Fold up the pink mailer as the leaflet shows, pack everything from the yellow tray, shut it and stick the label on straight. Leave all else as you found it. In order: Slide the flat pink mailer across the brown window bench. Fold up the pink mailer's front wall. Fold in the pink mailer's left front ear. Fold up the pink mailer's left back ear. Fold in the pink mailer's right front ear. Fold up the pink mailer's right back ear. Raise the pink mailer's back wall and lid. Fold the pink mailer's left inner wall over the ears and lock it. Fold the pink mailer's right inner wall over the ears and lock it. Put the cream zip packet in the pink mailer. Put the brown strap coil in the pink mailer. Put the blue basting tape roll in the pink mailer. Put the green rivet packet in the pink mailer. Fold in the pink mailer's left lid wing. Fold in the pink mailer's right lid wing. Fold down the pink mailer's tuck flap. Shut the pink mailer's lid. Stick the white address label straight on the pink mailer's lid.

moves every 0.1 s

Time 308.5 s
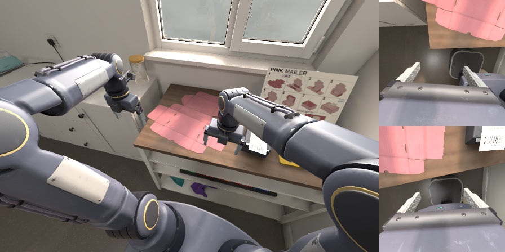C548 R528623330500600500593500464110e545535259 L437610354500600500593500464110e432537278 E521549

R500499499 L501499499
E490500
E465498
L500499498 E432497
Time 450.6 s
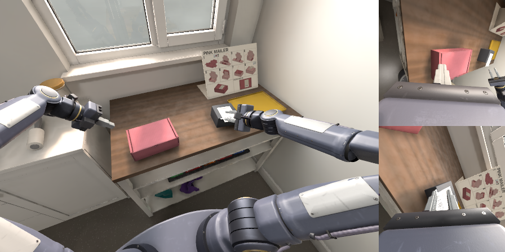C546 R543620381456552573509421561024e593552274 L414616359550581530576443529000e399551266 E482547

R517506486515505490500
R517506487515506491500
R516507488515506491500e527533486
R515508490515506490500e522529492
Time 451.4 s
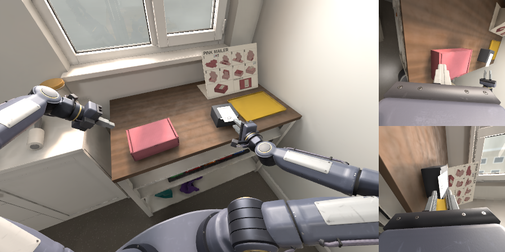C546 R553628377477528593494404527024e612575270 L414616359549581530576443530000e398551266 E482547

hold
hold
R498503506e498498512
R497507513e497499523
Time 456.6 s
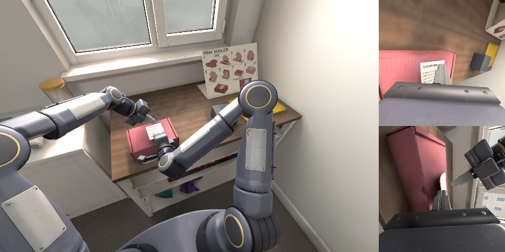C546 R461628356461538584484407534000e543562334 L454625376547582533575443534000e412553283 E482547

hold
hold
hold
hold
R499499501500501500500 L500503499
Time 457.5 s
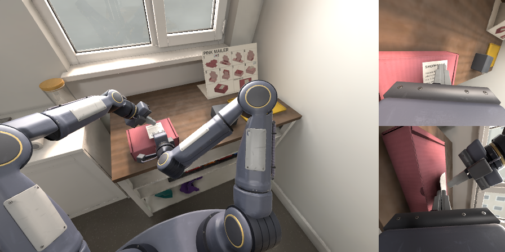C546 R461628357462538584484407534000e543562334 L454629376547581533575443534000e411554284 E482547

hold
L501499499
hold
L501500499
L500504499
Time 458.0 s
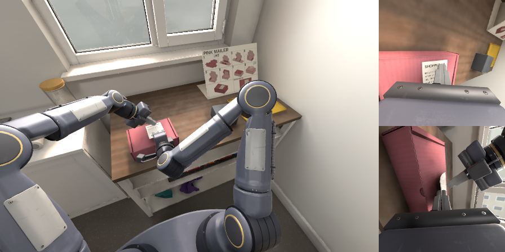C546 R461628357462538584484407534000e543563334 L454629376547581534575443534000e411554284 E482547

L500508499
L500509500
L500508500
hold
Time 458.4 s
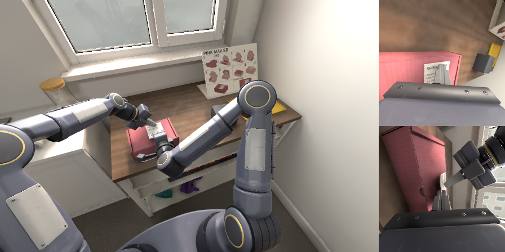C546 R460628358462538584484407534000e543563334 L454632376548581534574442534000e411555285 E482547

hold
R501499499500500500514
hold
hold
hold
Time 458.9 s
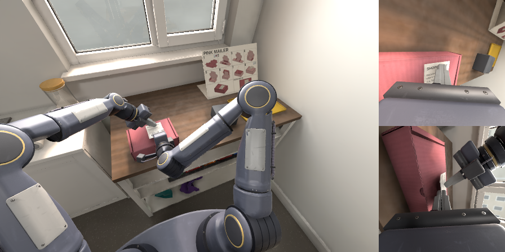C546 R461628358462538584484407534001e543563334 L454632376548581534574442534000e411555285 E482547

hold
hold
R501499498
R502498496
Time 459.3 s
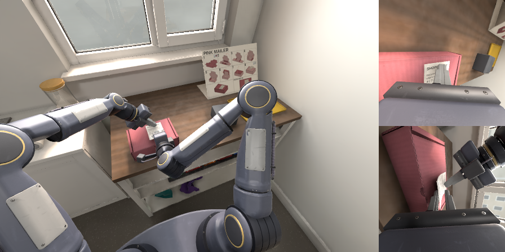C546 R461628358462538584484407534014e543563334 L454632376548581534574442534000e411555285 E482547

R503497493
R506495486
R512492480e505491492
R529489487499502500500e524485482
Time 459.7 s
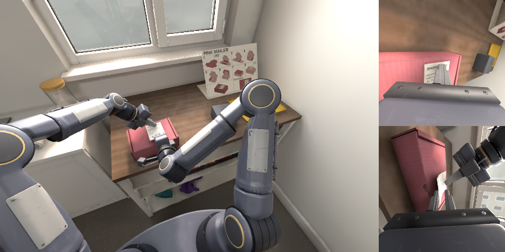C546 R464626352461538584484407534014e544560332 L454632376548581534574442534000e411555285 E482547

R546487499498505499500e545477467 L501504499
R553486510496509499500e551473453 L501498499
R555484515493513498500e546470440 L502491497
R554482517492515498500e535470430 L507489484
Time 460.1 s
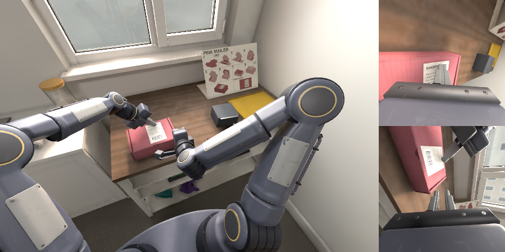C546 R485620355473544586488410542014e564548312 L454630376547581533575443534000e411554284 E482547

R548483515493513498500e519475430 L512493472
R530489508496508498500e506485455 L510501477
R509496502499503499500e500495487 L504508490
Re500500501 L501512498
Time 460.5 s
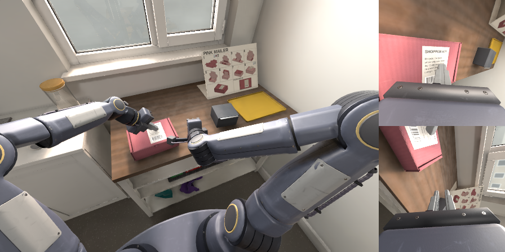C546 R498615360485550585491413549014e569541293 L458630368547581534575443534000e411550279 E482547

L500510499
L500506498
R500499499 L500504498
L500497498
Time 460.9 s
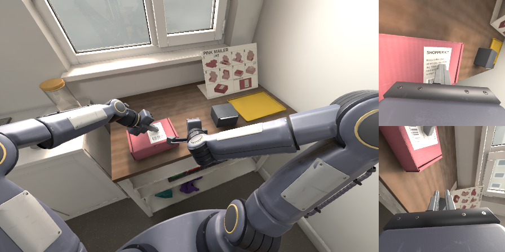C546 R498615360485550585491413549014e569541293 L458632368548581534574442534000e411551280 E482547

L501490496
L507489484
L512493472
L510501477
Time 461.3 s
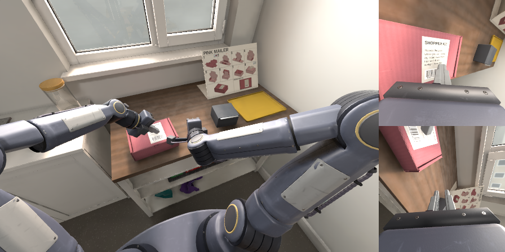C546 R498615360485550585491413549014e569541292 L461629361547581534575443534000e412547274 E482547

L505508489
L501511497
L500510499
L500506499
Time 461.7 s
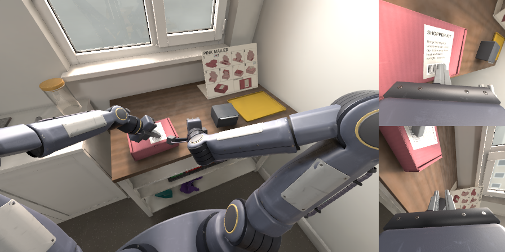C546 R498615360485550585491413549014e569541293 L462632359547581534574443534000e412547274 E482547

hold
hold
hold
R500499499500500500536 L500487499499500500540
L499469498
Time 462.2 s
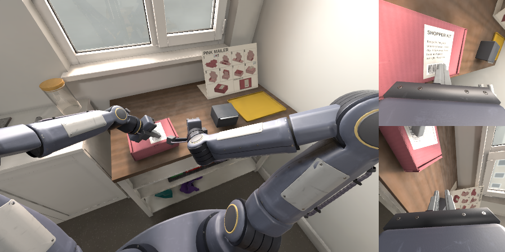C546 R498615360485550585491413549014e569541293 L462631359548581533574442534000e412547273 E482547

L492458494500500501500
L483461488
R500500499 L470475481500500501500
L461489476499500501500
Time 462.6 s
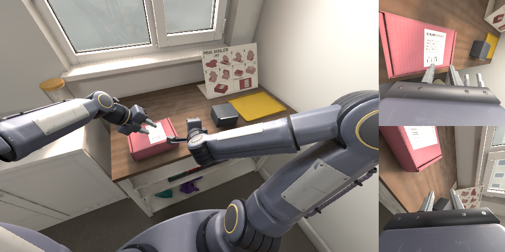C546 R498615360485550585491413549047e568541293 L455616354547582533575443534040e411542262 E482547

L457496472499500501500
L457497472499500502500
L457496472
L457496472
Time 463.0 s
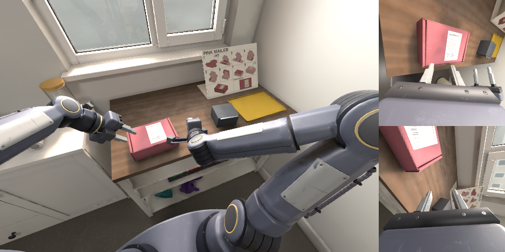C546 R498615360485550585491413549050e569541293 L436614342545583532576445535040e409540249 E482547

L456497472499500502500
L460497474
L476498484
L491499494
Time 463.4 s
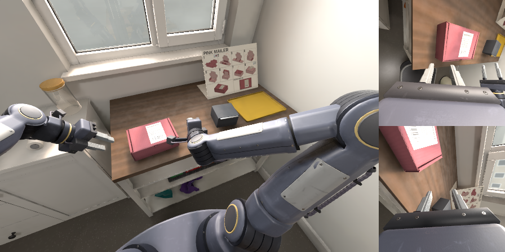C546 R498615360485550585491413549050e569541293 L420613332544584532577447535040e410539241 E482547

hold
hold
hold
hold
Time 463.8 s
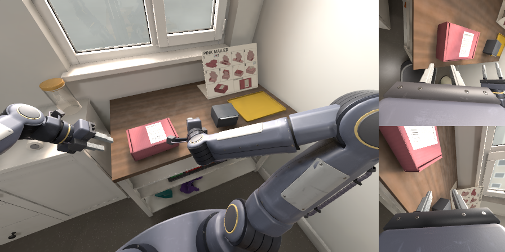C546 R498615360485550585491413549050e569541293 L420613332544584532577447536040e410539241 E482547

hold
hold
hold
hold
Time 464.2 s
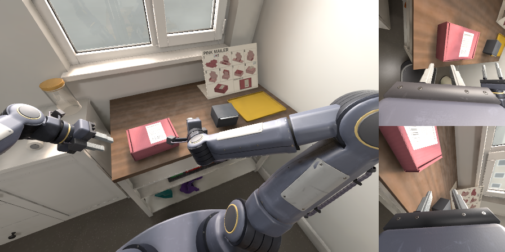C546 R498615360485550585491413549050e569541293 L420613332543584532577447536040e410539241 E482547

hold
hold
hold
hold
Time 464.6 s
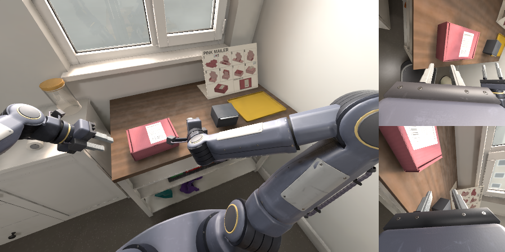C546 R498615360485550585491413549050e569541293 L420613332543584532577447536040e410539241 E482547

done
